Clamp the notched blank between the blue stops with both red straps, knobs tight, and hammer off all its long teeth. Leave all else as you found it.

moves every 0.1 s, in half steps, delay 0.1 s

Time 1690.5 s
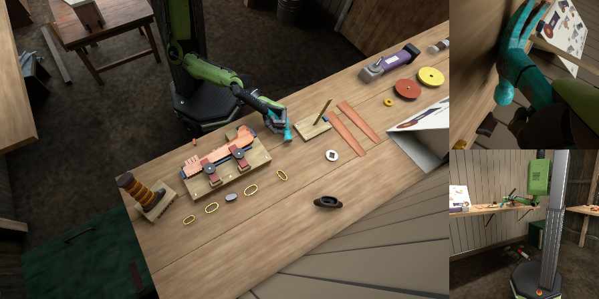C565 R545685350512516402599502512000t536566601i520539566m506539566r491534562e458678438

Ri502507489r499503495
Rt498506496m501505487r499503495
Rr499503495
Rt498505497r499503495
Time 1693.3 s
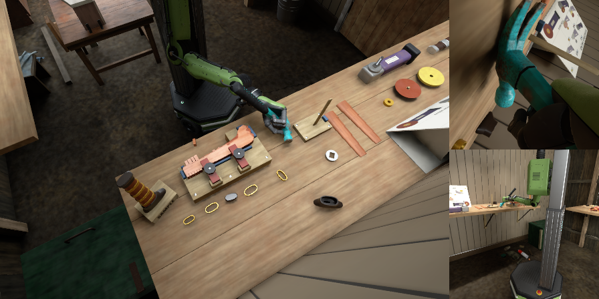C565 R544685350512516402599502512000t536565602i521540566m507540566r490538559e458678438

Ri502506491
Rt499503498r500500497
Rm500505488
hold
R504510480495502511500
R508506482496504516500
R511504485498504516500m500505488
R509502489499504517500m499505488r501500498
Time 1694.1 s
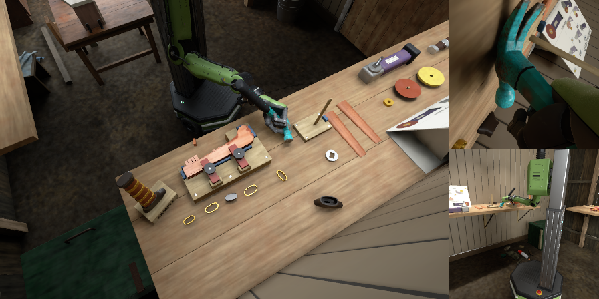C565 R545685351509518402599506511000t536565602i521540565m506540565r489538558e460678439

R506500492499504517500
R504496491500504515500
R500498489499504513500
hold
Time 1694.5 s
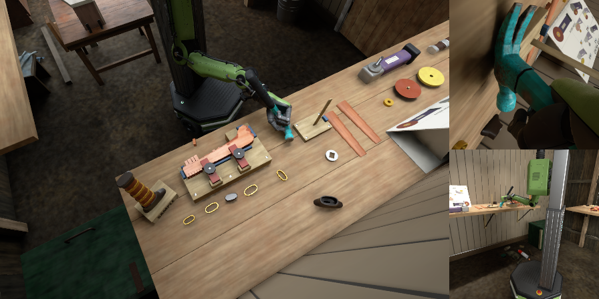C565 R547684352506520402599513508000t535565602i521540565m505540564r490539557e463678439

Ri501506492
Rr501498500
hold
R500500494500500506500
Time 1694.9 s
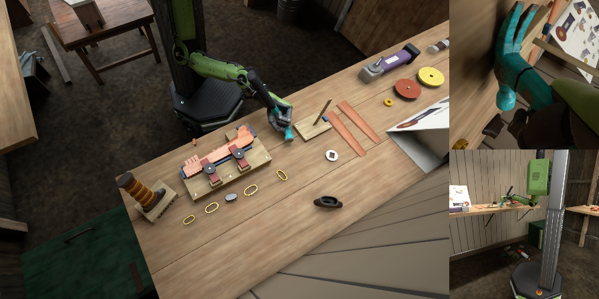C565 R547684351505520402599514508000t535565602i521541565m506540565r490539558e463678439

R505500493500502511500m499505489r502498500
R509498495500502515500
R510498496502502516500t499504498r502497501
R509500495503502514500i500506492m500505490
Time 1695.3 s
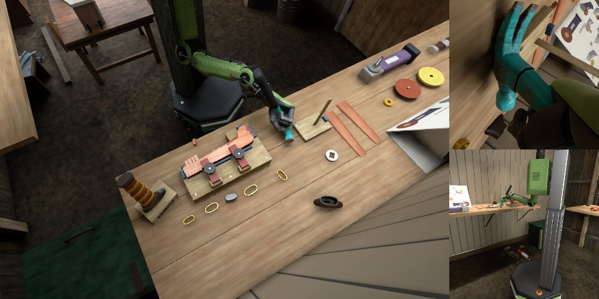C565 R549684351502522402598521506000t535565602i521541565m505540564r490539559e468677439

R508500497503502514500
R507498499503502514500
R507498499503502514500m500505490r500499499
R504498502502500510500
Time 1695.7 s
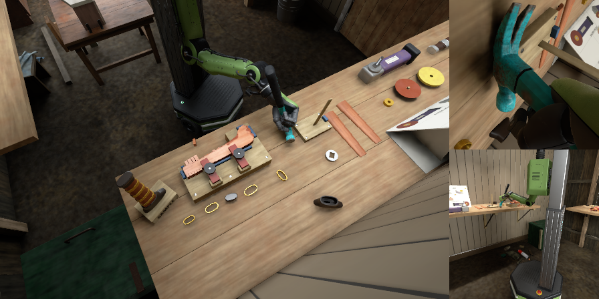C565 R551683351498525403595530506000t535566602i520541565m505540564r492536560e473676438

R501498503i502505492
Rr499501499
Rt498503499
Rr499501498
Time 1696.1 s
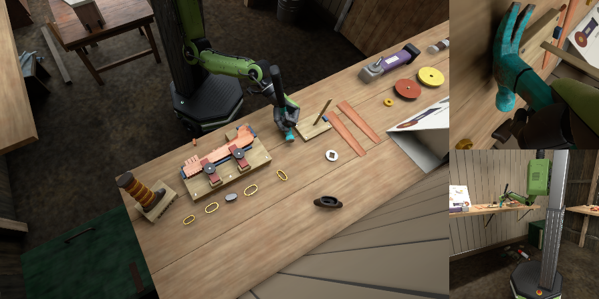C565 R551683351497525403595531506000t535566602i520541565m505540564r491536560e473676438

R506498500500500504500
R509498499502500512500t499503498m500505491
R513496499505500515500r499501498
R513494499505500515500m501505491
R509494499505500513500
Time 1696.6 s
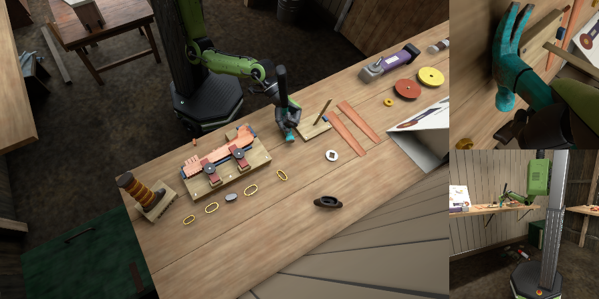C565 R552683351496527404593537506000t535566602i520541565m505541564r490537560e477675438

R503494499505500513500r500501498
R498494499505502513500
R493498497505502513500r500502497
R491498496507502514500t499502498
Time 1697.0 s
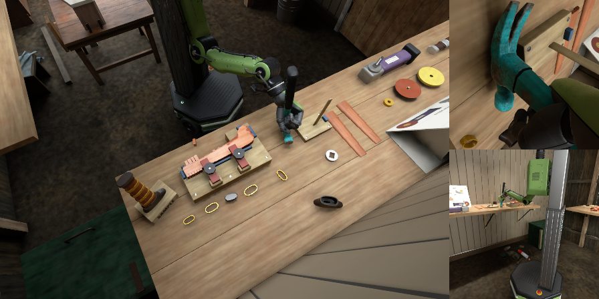C565 R551683349492529405588547507000t535566602i520541565m505541564r490537560e481672436

R489496495507502514500
R488496497508502512500m501504491
R488498497510502513500
R490498498510502513500r501502497
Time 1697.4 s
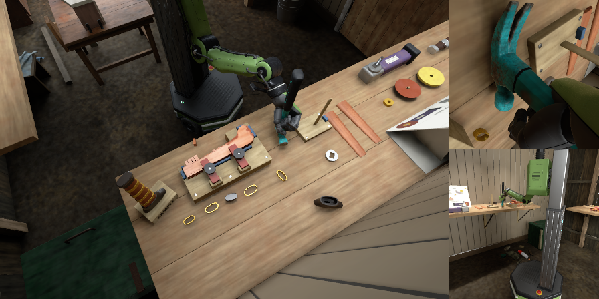C565 R548683347487531406583555507000t535566601i520541565m505541564r490537560e482670434

R490498498508502512500
R494498500
R501496503506500502500t499502499
Rr500501496
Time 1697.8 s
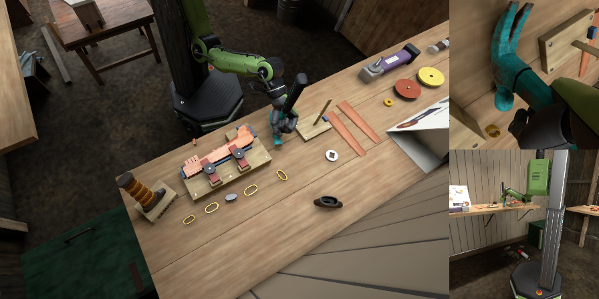C565 R545683346484532407579561507000t535566601i520541565m505541564r490538560e483668433

Rm501503491
hold
R505502504503500497500
R503508503502500494500
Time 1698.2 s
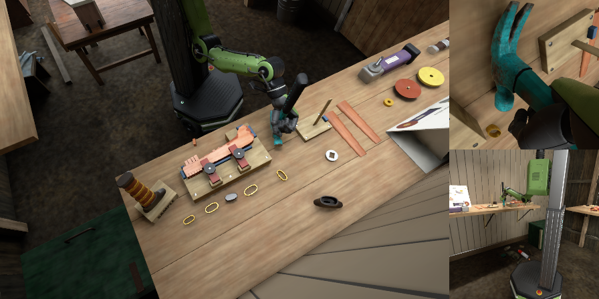C565 R545683346483533407579561508000t535566601i520541565m505541564r490539559e483668433

R505508504502500494500
hold
Rr501500496
Rt499501500
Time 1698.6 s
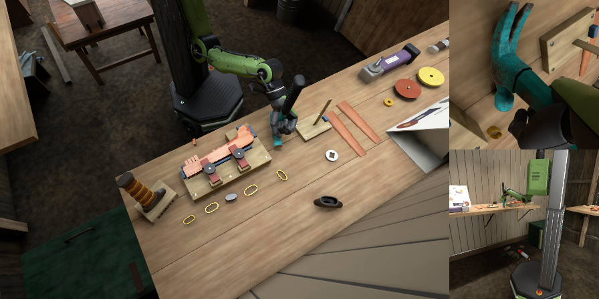C565 R545685346484533407580559507000t535566601i520541565m505541564r490539559e483669433

Rr501499496
R504500506501498498500
R504502506
R505502504501498498500t499502499m501503491
Rr500499495
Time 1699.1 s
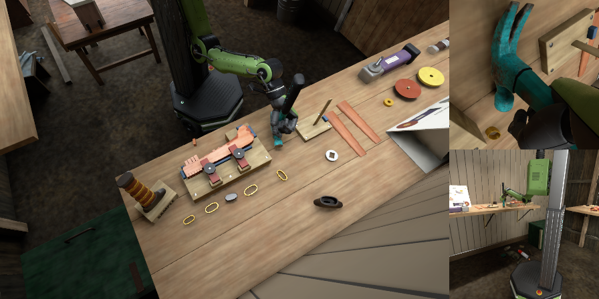C565 R545685346484532407581559507000t535565602i520541565m505541564r490538559e482669434

hold
hold
R500504500500498500500t499500500i500501499m500500499r500499500
Rt499497504i500497507m500499502
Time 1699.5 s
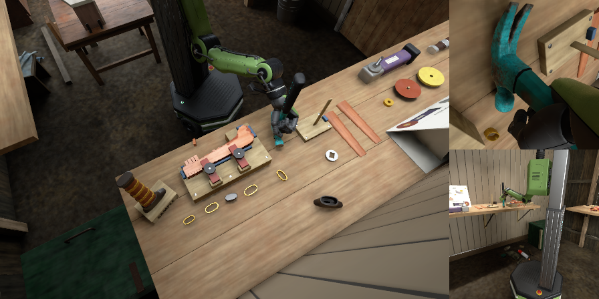C565 R546685347485532407581559507000t535565602i520541565m506540564r490538559e483669434

R498504499500500500500t498482515i500498531m500498516r500496508
Rt492457523i502522554m499519548r500504538
Rt486443517i503556551m499549556r498536559
Rt486452506i501566525m499560539r496563549
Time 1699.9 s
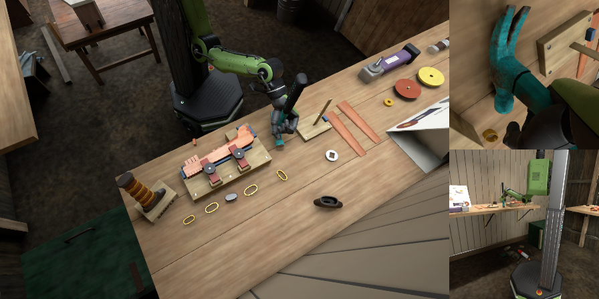C565 R547685347485533407581558508000t534544619i520539599m505539587r491533574e483669434

Rt488466497m499540513r498558522
Rt492478495i498517497m500517501r501532502
Rt493484495i499505499m500512499r501514498
Rt495490496r500509499
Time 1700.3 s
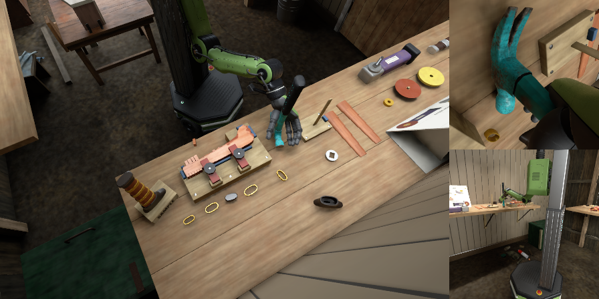C565 R546685347485532407581559507096t516488623i521605624m504598626r488600623e482669434

R499500502
R500500506t499498499
R501498513500498500500t500501500
R501498518t502505502
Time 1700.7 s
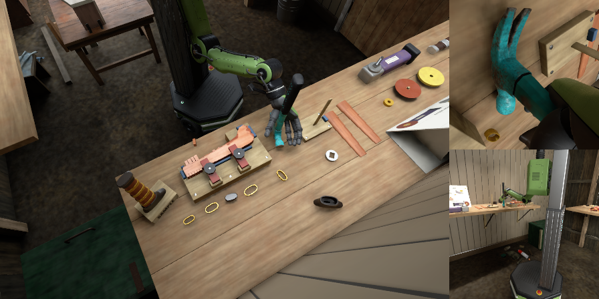C565 R546685347485532406581559508096t512481620i521604625m504606625r487607622e482670434

R500498520500498500500t503506503
R499500519t502505502
R499500519500498500500
R499500513
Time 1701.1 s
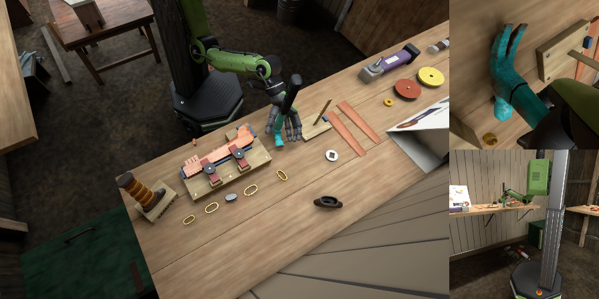C565 R546685351487532406580559509096t515487623i521604625m504606625r487607622e480672436

hold
hold
hold
hold
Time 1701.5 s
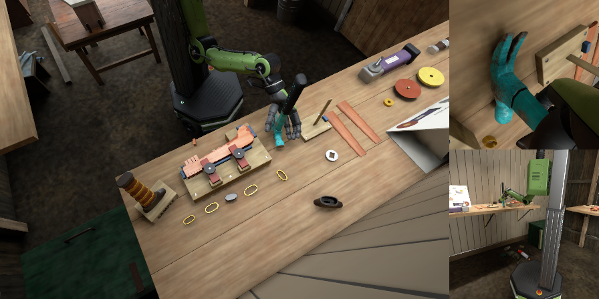C565 R546685352487532406580559509096t515488623i521604625m504606625r487607622e480672436

hold
hold
hold
hold
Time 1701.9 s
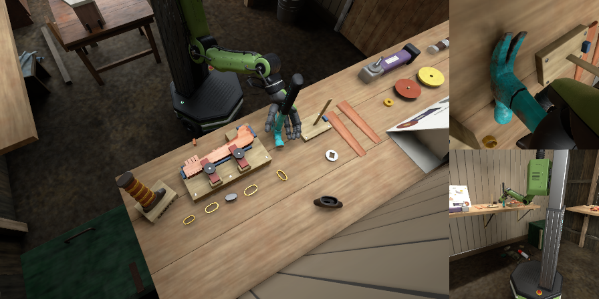C565 R546685352487532406580559509096t515488623i521604625m504606625r487607622e480672436

hold
R499500523500498500500
R498500547500494500500
R495498563500492500500
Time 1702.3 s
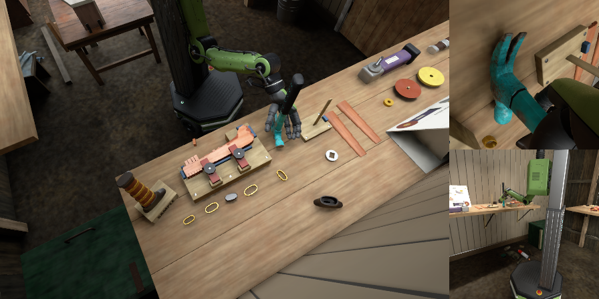C565 R546685355488532406580559510096t515488623i521604625m504606625r487607622e478675438

R494494567500492500500
R493492569500492500500
R494488567500492500500
R495480565500492500500
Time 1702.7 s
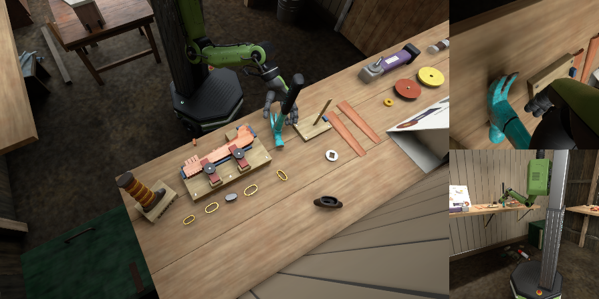C565 R545684369494532406580558515096t515488623i521604625m504606625r487607622e473680444

R495472563500492500500
R494472556500492500500
R494476545500494500500
R496488526500496500500
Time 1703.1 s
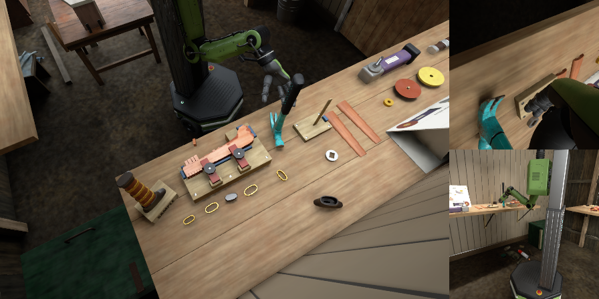C565 R544679381500532405579558520096t515488623i521604625m504606625r487607622e472683448

R498496510
hold
hold
hold
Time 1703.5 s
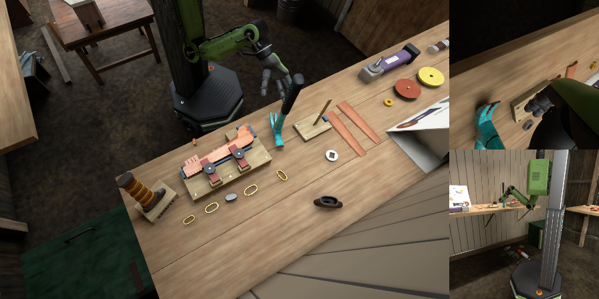C565 R544678384501532405578558521096t515488623i521604625m504606625r487607622e472684449

Rm500498500
Ri498502499m500481498r500488501
Ri496502499m500453483r500459494
Ri495502499m501445459r502438467
Rm502462455r503450450
Rm502486469r503478457
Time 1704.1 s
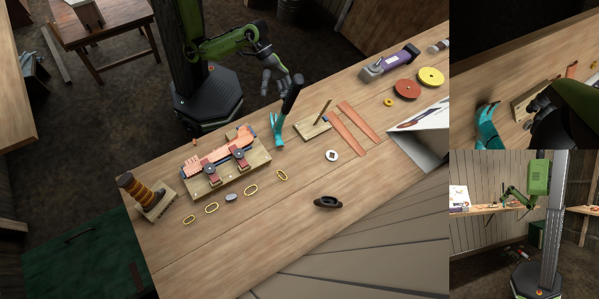C565 R544678384501532405579558521075t515488623i516605624m505550595r488550602e472684449

Rr501496479
Rr500499493
Rm500500499r500501495
hold
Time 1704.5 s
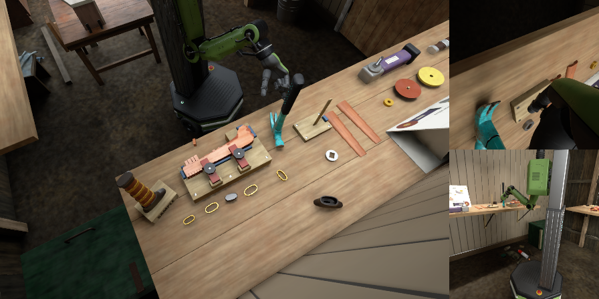C565 R544678384501532405579558521072t515488623i515606624m507544575r490539569e472684449

R500496500r500501498
R500488500e503490499
R500478500e502478501
R500470500e499468502
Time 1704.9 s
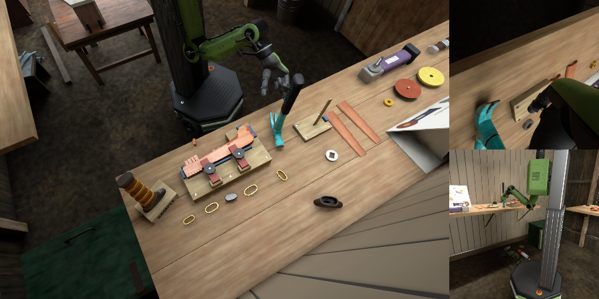C565 R544676384501532405578558521072t515488623i515606624m506544575r490540566e472682449

R500462500e500462500
R500454500e503458499
R500446500e506454496
R500448500e505454498
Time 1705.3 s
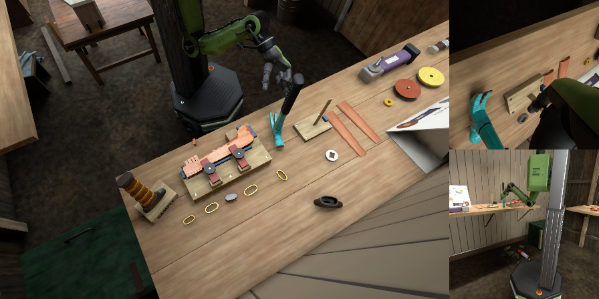C565 R544667384501532405578558521072t515488623i515606624m506544575r490540566e473673449

R500454500e502456501
R500458500e499458502
R500458500e500458500
R500458500e500458500
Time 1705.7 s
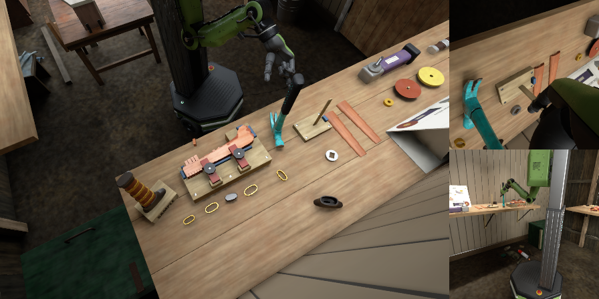C565 R544658384501532405579558521072t515488623i515606624m506544575r490540566e473666448

R500458500e500458500
R500458500e500458500
R500458500e500458500
R500456500e500458500
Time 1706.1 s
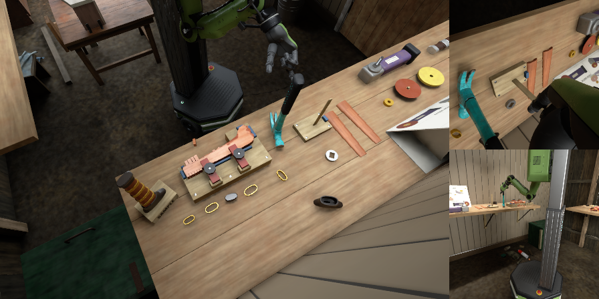C565 R544648384501532405578558521072t515488623i515606624m506544575r490540566e473655448

R500458500e500458500
R500460500e497458501
R499460502e497458501
R499456502e500456500
